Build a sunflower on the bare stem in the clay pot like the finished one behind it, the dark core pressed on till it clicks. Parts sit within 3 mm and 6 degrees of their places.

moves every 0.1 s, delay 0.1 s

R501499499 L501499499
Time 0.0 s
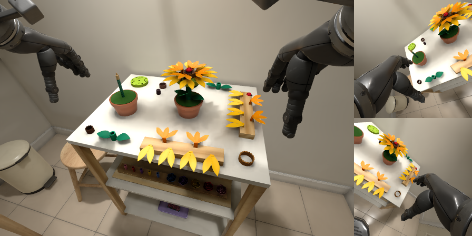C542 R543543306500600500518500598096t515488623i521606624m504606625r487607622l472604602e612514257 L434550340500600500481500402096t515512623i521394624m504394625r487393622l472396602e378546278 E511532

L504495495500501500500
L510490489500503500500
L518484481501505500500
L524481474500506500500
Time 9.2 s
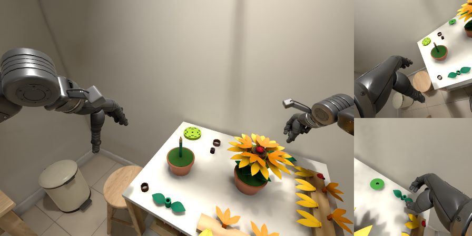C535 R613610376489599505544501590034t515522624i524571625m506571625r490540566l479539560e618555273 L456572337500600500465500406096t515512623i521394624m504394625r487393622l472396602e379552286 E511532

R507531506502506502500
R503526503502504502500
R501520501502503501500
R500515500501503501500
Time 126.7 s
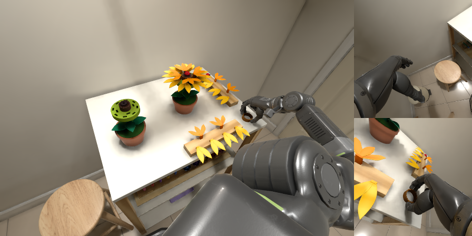C548 R588635378494599511453488588040t515518624i524573625m507574625r490540564l479539558e611588276 L384566252500600500560500420096t515512623i521394624m504394625r487393622l472396602e385547160 E453546

R499493500e503493500
R499486500e507485500
R498475500e510477501
R496467500
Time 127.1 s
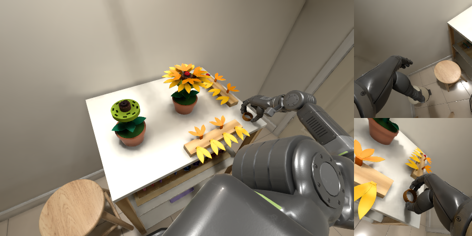C548 R588633378494599511453488588039t515519624i524573625m507574625r490540563l479539557e612585276 L384566252500600500560500420096t515512623i521394624m504394625r487393622l472396602e385547160 E453546

R490456499
R484450497
R476449495e505484502
R469452493
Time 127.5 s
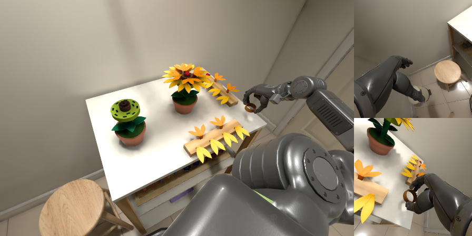C548 R585616377494599511453488588039t515519624i524573625m507573625r490540563l479539557e616576277 L384566252500600500560500420096t515512623i521394624m504394625r487393622l472396602e385547160 E453546

R463456491
R458461490
R453467490e501491515
R451472489
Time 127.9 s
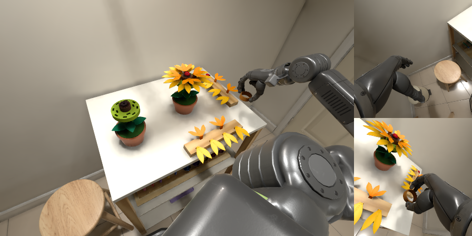C548 R571599374495599511453488588039t515519624i524573625m507573625r490540563l479539557e617570280 L384566252500600500560500420096t515512623i521394624m504394625r487393622l472396602e385547160 E453546

R449476489
R448479488e497490528
R446482488e495491533
R445484488e491489539
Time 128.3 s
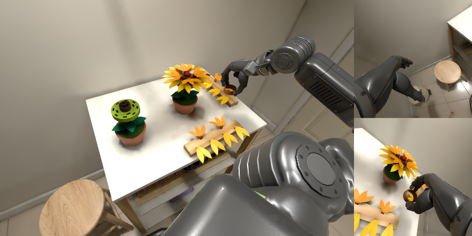C548 R551589369495599511453488588039t515519624i524573625m507573625r490540563l479539557e616566289 L384566252500600500560500420096t515512623i521394624m504394625r487393622l472396602e385547160 E453546

R444487488e488487544
R444489487e483484547
R444493487e478485550
R444492487e470482553
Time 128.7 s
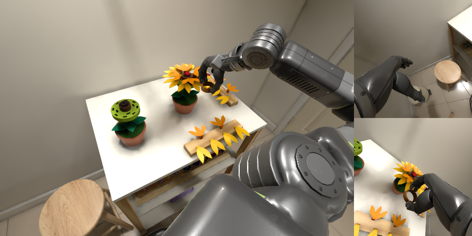C548 R529583364495599511453488588039t515519624i524573625m507573625r490540563l479539557e612560307 L384566252500600500560500420096t515512623i521394624m504394625r487393622l472396602e385547160 E453546

R444496487
R443497487
R443499487
R444500487
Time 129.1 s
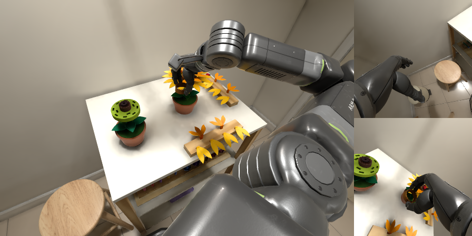C548 R506581359495599511453488588039t515520624i524573625m507573625r490540563l479539557e598553328 L384566252500600500560500420096t515512623i521394624m504394625r487393622l472396602e385547160 E453546

R445501487
R445502487
R448504487e440486528
R455505489e448488520
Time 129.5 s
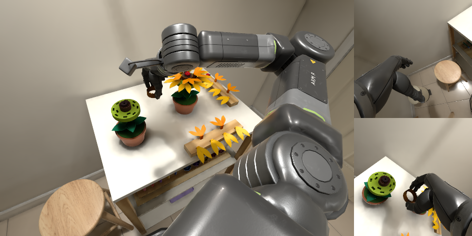C548 R484582353495599510453488588038t515520624i524573625m507573625r490540563l479539557e574546346 L384566252500600500560500420096t515512623i521394624m504394625r487393622l472396602e386547159 E453546

R464505491
R473505493
R480504495
R485504496
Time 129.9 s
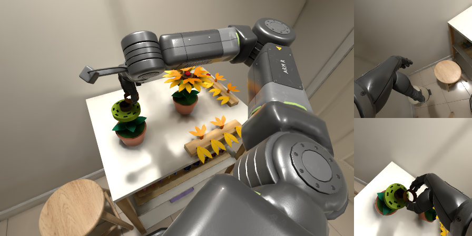C548 R468584350495599511453488588038t515520624i524573625m507573625r490540563l479539557e557543352 L384566252500600500560500420096t515512623i521394624m504394625r487393622l472396602e386547159 E453546

R489504497
R493504498
R497503499
hold
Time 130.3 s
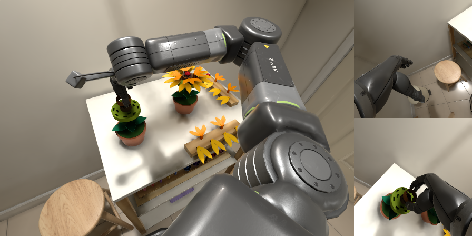C548 R463586348495599510453488588038t515520624i524573625m507573625r490540563l479539557e550543353 L384566252500600500560500420096t515512623i521394624m504394625r487393622l472396602e386547159 E453546

hold
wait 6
R502499499
hold
hold
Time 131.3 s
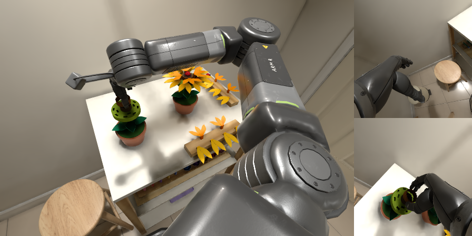C548 R463587348495599511453488588038t515520624i524573625m507573625r490540563l479539557e550543353 L384566252500600500560500420096t515512623i521394624m504394625r487393622l472396602e386547159 E453546

hold
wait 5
R501500498504500502500
R502501497507500504500
R503501496509500505500
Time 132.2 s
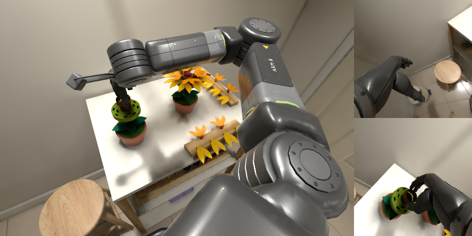C548 R463587348494599512453486587038t515520624i524573625m507573625r490540563l479539557e550543353 L384566252500600500560500420096t515512623i521394624m504394625r487393622l472396602e386547159 E453546

R504502496509500505500
R502503497506500503500
R501503499
R499502502
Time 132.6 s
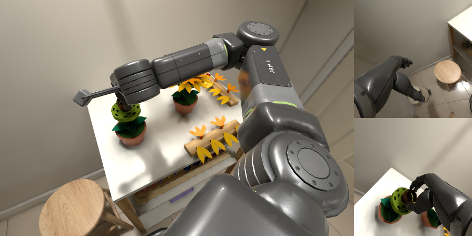C548 R464588347488596523454474585038t515520624i524573625m507573625r490540563l479539557e550545353 L384566252500600500560500420096t515512623i521394624m504394625r487393622l472396602e386547160 E453546

R499501504498500499500
R499500504494500497500
R499500503491500496500
R499500503490500495500e499493499
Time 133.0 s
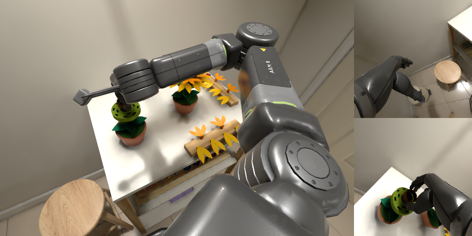C548 R463589348489597520454477586038t515520624i524573625m507573625r490540563l479539557e551545353 L384566252500600500560500420096t515512623i521394624m504394625r487393622l472396602e386547159 E453546

R499500502491500495500t500502500
R500500501t500501500
R501501499498500499500t500499500i500501500m500501500
Rt500498500i500502500m500502500
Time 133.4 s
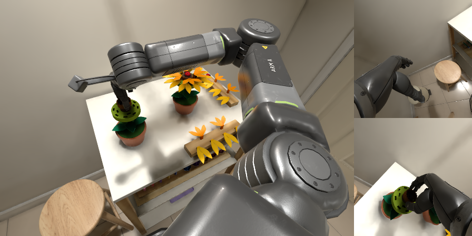C548 R463589349495599509453490588038t515520624i524573625m507573625r490540563l479539557e550544353 L384566252500600500560500420096t515512623i521394624m504394625r487393622l472396602e386547160 E453546

Rt500498500i500503500m500503500
R500499500t500498500
Rm500502500r500500501l500500501
Ri500501500r500500502l500500502
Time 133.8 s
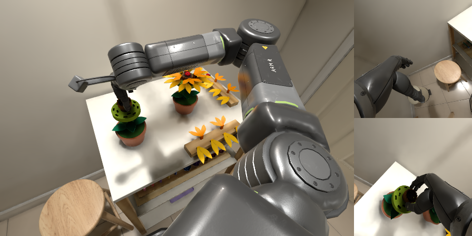C548 R463589348495600508453490588043t515518624i524576625m507576625r490540563l479539557e550544353 L384566252500600500560500420096t515512623i521394624m504394625r487393622l472396602e386547159 E453546

hold
R501500500r500500502
R501501500l501500501
R501503500
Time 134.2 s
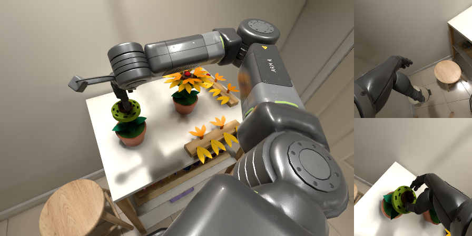C548 R463589348495600509453490588045t515517624i524576625m507577625r490540565l478539559e550544353 L384566252500600500560500420096t515512623i521394624m504394625r487393622l472396602e386547159 E453546

R501503500
Ri500501501
hold
hold
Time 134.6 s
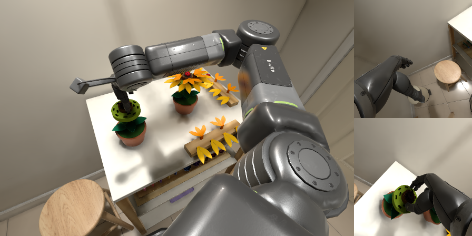C548 R463591349496600508453490588045t515517624i524577626m507577625r490540566l479539559e550544353 L384566252500600500560500420096t515512623i521394624m504394625r487393622l472396602e386547159 E453546

Rt500498500i499501500m500502501
hold
R500497500t500499500
R500494500
R500490499
R501488499
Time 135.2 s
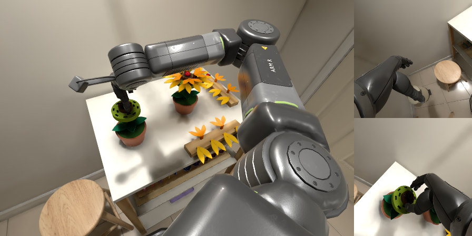C548 R463589349495600509453490588048t515515624i523578626m507579626r490540566l479539559e550544353 L384566252500600500560500420096t515512623i521394624m504394625r487393622l472396602e386547159 E453546

R501484499
R501479500
R500481500
R500490500
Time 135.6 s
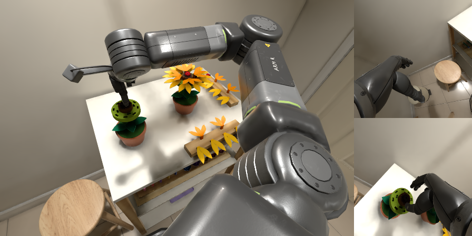C548 R463582349495600509453490588048t515515624i523578626m507579626r490540566l479539559e550542353 L384566252500600500560500420096t515512623i521394624m504394625r487393622l472396602e386547159 E453546

hold
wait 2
Rt500497501i500504501m499495498
Rt500489501i497513501m498479487
Rt500480500i495519500m498471471
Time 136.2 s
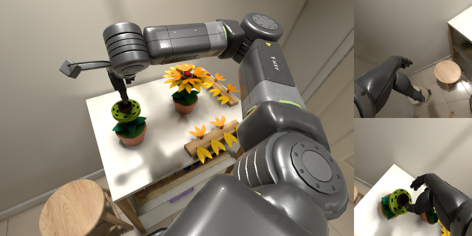C548 R463581349495600509453490588049t515515625i523579626m507578625r490540566l479539559e550541353 L384566252500600500560500420096t515512623i521394624m504394625r487393622l472396602e386547159 E453546

Rt500477498i494519498m500473458
Rt500483498i496515497m500486467
Ri496508497m501497481
Ri498503499m501499491
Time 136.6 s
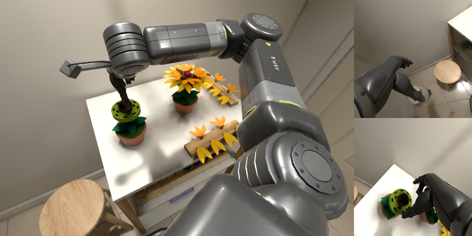C548 R463581349495600509453490588068t515490624i517602625m505544583r490540566l479539559e550541353 L384566252500600500560500420096t515512623i521394624m504394625r487393622l472396602e386547159 E453546

hold
hold
hold
R508497511t500507502i499498501
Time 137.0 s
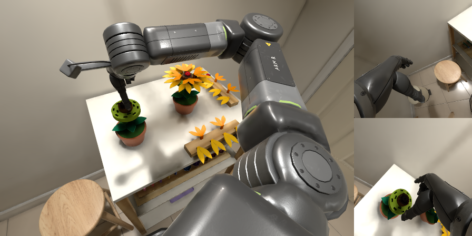C548 R463581348495600509453490588071t515488623i516606624m506543574r490540566l479539559e550541353 L384566252500600500560500420096t515512623i521394624m504394625r487393622l472396602e386547159 E453546

R516495524t500513501i499492501
R526493537499500500500t500515501i499489501
R531493543t500511500i500487501
R535494544499500499500t500510500i500487500e542506488
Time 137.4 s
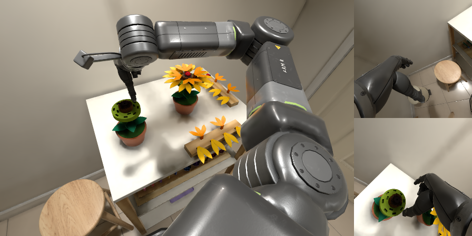C548 R468580357496600508453491588055t515500625i515597625m506543574r490540566l479539559e559543351 L384566252500600500560500420096t515512623i521394624m504394625r487393622l472396602e386547160 E453546

R537495543t500513500i500488500e539506486
R539495542499500500500t500513500i500489500e537507485
R540496540499500500500t500511500i500488500e533509484
R541497538t500509500i500488500e530508484
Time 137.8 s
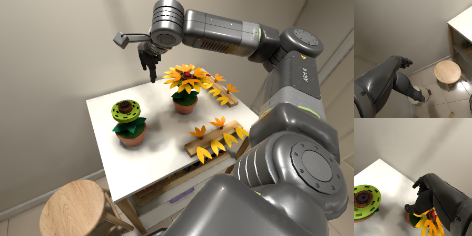C548 R483578375497600506453493588033t515514625i515582625m506543574r490540566l479539559e574546346 L384567252500600500560500420096t515512623i521394624m504394625r487393622l472396602e386547159 E453546

R542499537500500499500t500508500i500489500
R543501536t500503500i500495500
R544502534499500500500t500503500i500496500
R546504532499500500500t501502499i501496499
